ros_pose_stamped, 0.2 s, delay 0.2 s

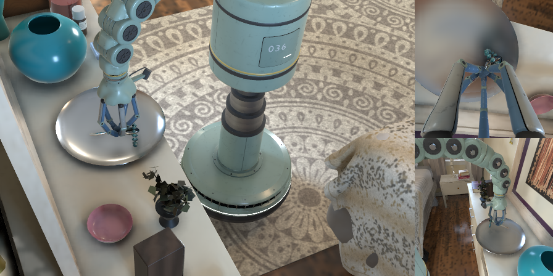R 229 -538 43, 2 0 -100, 74 -67 2, 0, tips 0 -3 190, -9 3 179, 2 3 189, -5 7 192, -8 -3 192. Camera 1287 -854 1275, -58 32 -75, 42 90 6
pose: {position: {x: 0.2293, y: -0.5378, z: 0.0425}, orientation: {x: 0.914, y: 0.406, z: 0.009, w: 0.005}}
gripper: {position: 0.0000}
thumb: {thumb_x: 0.0000, thumb_y: -0.0028, thumb_z: 0.1897}
index: {index_x: -0.0095, index_y: 0.0031, index_z: 0.1792}
middle: {middle_x: 0.0021, middle_y: 0.0029, middle_z: 0.1893}
ring: {ring_x: -0.0053, ring_y: 0.0073, ring_z: 0.1918}
little: {little_x: -0.0085, little_y: -0.0028, little_z: 0.1918}

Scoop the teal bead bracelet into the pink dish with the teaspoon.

pose: {position: {x: 0.2289, y: -0.5383, z: 0.0494}, orientation: {x: 0.914, y: 0.406, z: 0.006, w: 0.007}}
thumb: {thumb_x: 0.0000, thumb_y: 0.0057, thumb_z: 0.1856}
index: {index_x: 0.0003, index_y: -0.0003, index_z: 0.1863}
middle: {middle_x: 0.0001, middle_y: 0.0009, middle_z: 0.1883}
ring: {ring_x: 0.0014, ring_y: -0.0018, ring_z: 0.1893}
little: {little_x: -0.0046, little_y: -0.0015, little_z: 0.1910}
